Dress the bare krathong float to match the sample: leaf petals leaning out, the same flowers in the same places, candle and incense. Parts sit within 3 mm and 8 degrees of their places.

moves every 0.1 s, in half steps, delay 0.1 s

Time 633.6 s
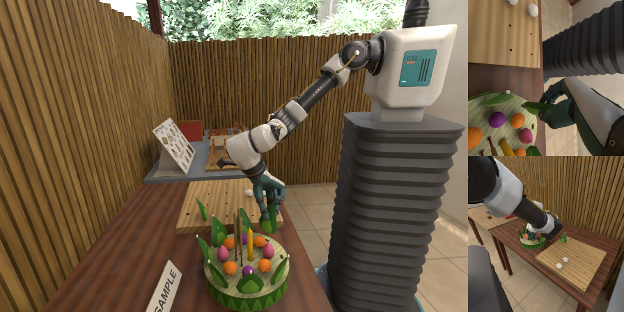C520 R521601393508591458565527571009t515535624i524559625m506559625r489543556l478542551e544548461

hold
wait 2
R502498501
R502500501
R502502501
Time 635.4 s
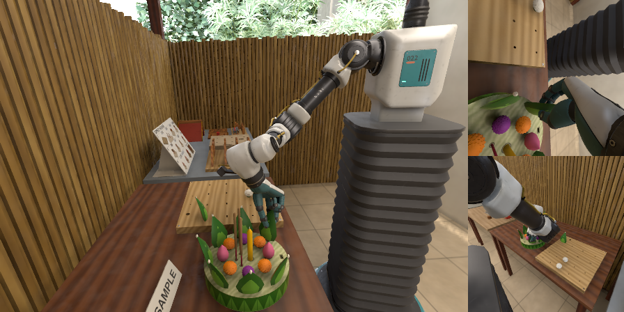C520 R521607393508591458565527571009t515535624i524559625m506559625r489543556l478542551e546550459

R503504500
R503504500
hold
hold
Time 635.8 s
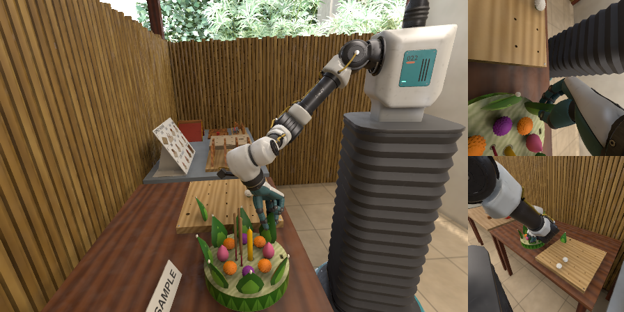C520 R521609393508591458565527571009t515535624i524559625m506559625r489543556l478542551e547551458

hold
Rt500506499i500498500m500497499
R503494502t499500500i500499500m500499500
Rt500498500i500502500m500502500
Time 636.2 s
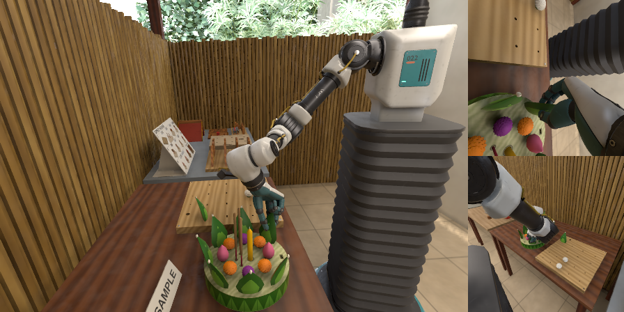C520 R521609393508591458565527571010t515534625i524560625m506560625r489543556l478542551e547551459

Rt500496500i500504500m500504500
Rt500492500i500509500m500508500r500499502l500499501
Rt500493500i500506500r501497503l501497503
Rm500504500r500498506l501498505
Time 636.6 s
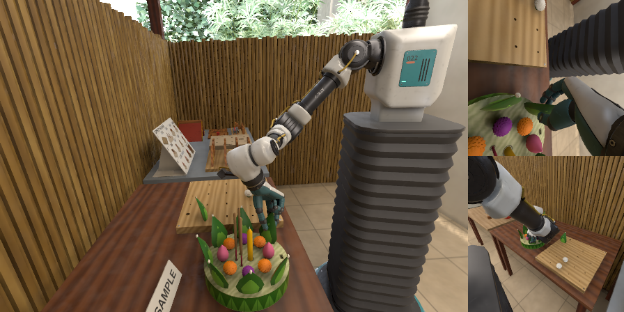C520 R521609393508591458565527571024t515528625i524567625m506567625r490541557l478540552e547551459

Rr500499504
Rr500500503l500500502
Rr500500502l500500502
Rr500500502
Rr500500502
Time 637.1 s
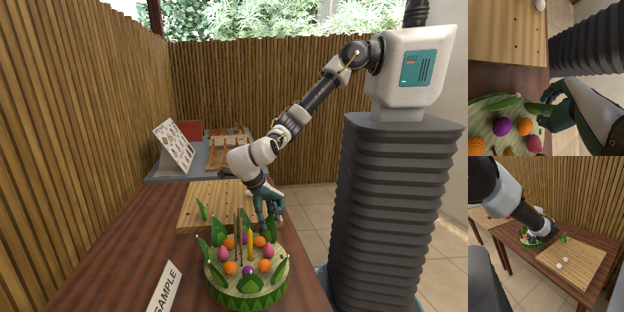C520 R521609393508591458565527571026t515526625i524567625m506568625r490540563l478539557e547551459

R503492500r500500502l501500502
R503488502r500500502
R506482505r500500502
R508472509l500500501
R508462509
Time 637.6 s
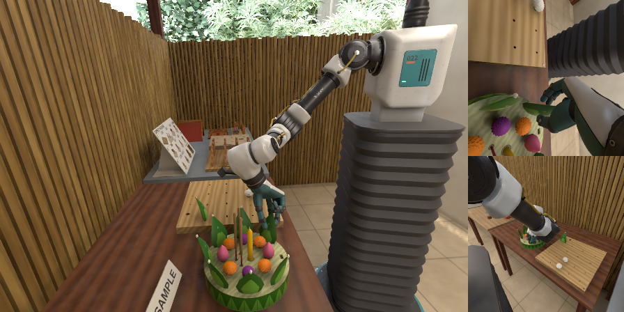C520 R522606394508591458565527571026t515526625i524567625m506568625r490540565l479539559e545549462

R510456510
R510450510500502500500
R507442508500504500500
R498436503500514500500
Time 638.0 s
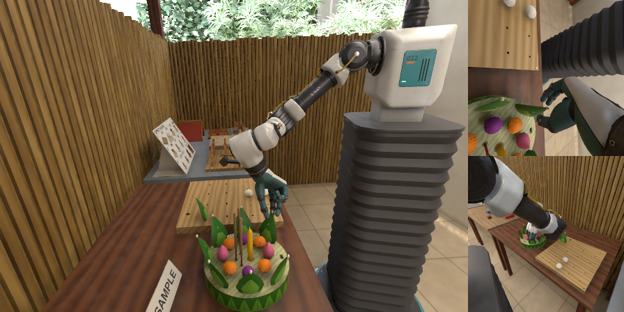C520 R523597396507591458566527570026t515526625i524567625m506568625r490540566l479539559e540543468

R485430496500528500500
R470432490500542500500
R459442481502554501500
R451454478502562501500
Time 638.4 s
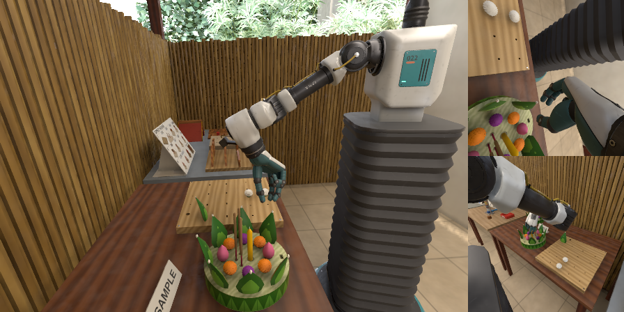C520 R518583395496591458581528552026t515526625i524567625m506568625r490540566l479539559e532532471

R449468478502566501500
R449478481502568501500
R451484482503568500500
R451486485503568500500
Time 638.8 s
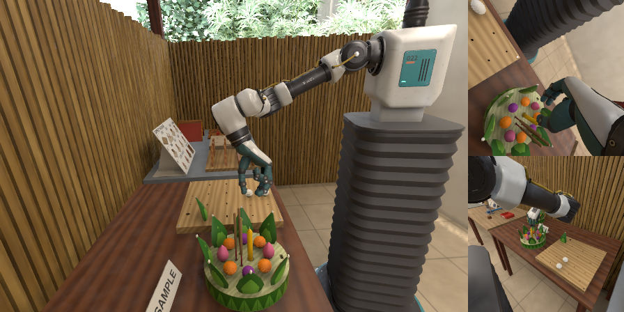C520 R506578390477592467596527509026t515526625i524567625m506568625r490540566l479539559e530527471

R451490488502566501500
R453492492502566501500
R455496493503568500500
R454498497503568500500
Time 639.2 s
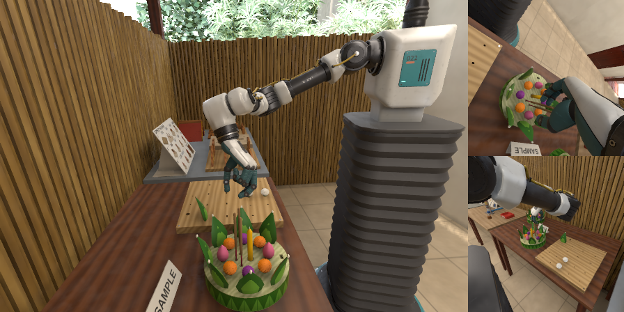C520 R495576389465592484589527462026t515526625i524567625m506568625r490540566l479539559e529526470

R457498500503566500500
R458500505502566501500
R460502507500568500500
R460504509501568498500
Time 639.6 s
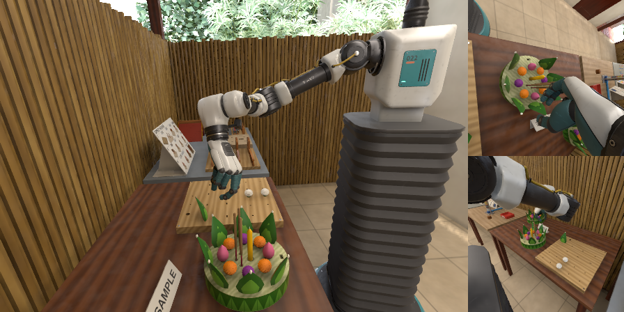C520 R484577390463593504560528425026t515526625i524567625m506568625r490540566l479539559e530527470

R462504513501566498500
R462504516501566498500
R463506522501568498500
R464508523501568498500
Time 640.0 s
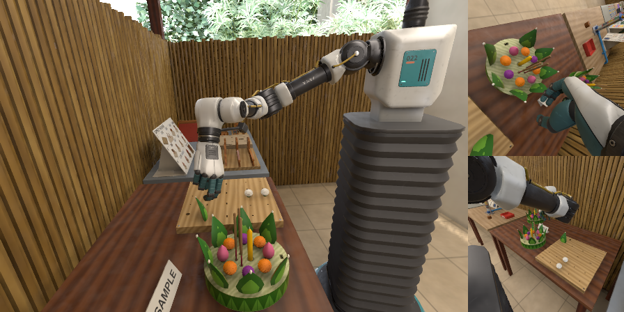C520 R476579394472593522517528405026t515526625i524567625m506568625r490540566l479539559e531529469

R465510529501566498500
R468510531500566497500
R470510535498566499500
R471510541498568499500
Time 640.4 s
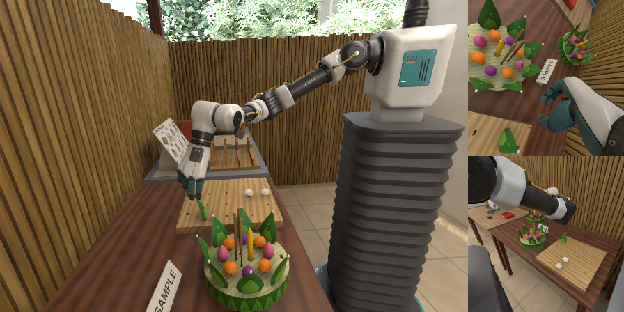C520 R468581400488594533470528409026t515526625i524567625m506568625r490540566l479539559e531531469

R473512545500568500500
R473514548500566500500
R477516550498566499500
R480518555498568499500
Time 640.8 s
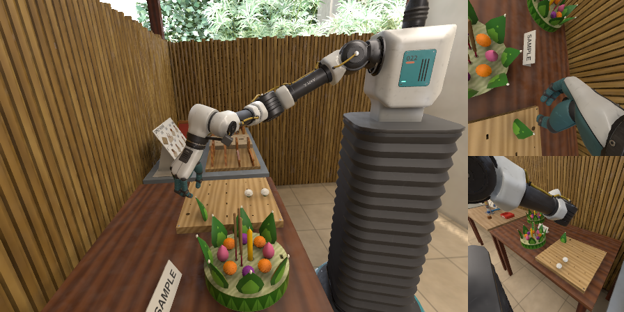C520 R463585410506594533430528434026t515526625i524567625m506568625r490540566l479539559e532531469

R482520559498566499500
R484524561498564499500
R490528558498560499500
R498530549497548500500
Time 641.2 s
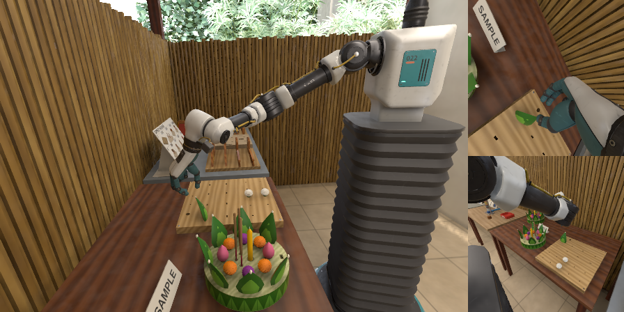C520 R459591422522594525408528474026t515526625i524567625m506568625r490540566l479539559e532532471

R502530537499534502500
R506524522500520500500
R507518510500510500500
R506508502
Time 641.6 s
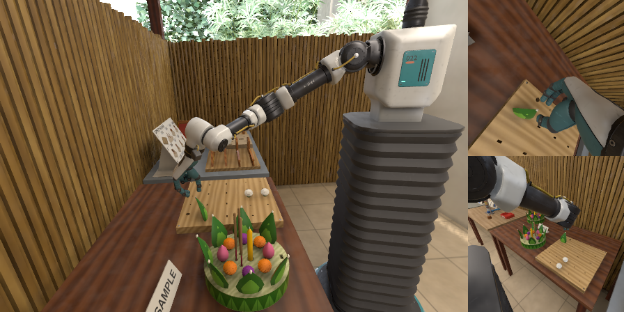C520 R459597428527594519404528495026t515526625i524567625m506568625r490540566l479539559e533533473

hold
hold
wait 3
R504494501
hold
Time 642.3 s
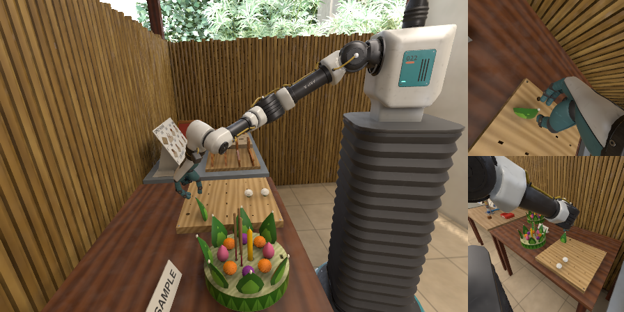C520 R459598428527595518404528495026t515526625i524567625m506568625r490540566l479539559e533534473

hold
R504496501
hold
R504496501
R504502501
R507508500
R513520500
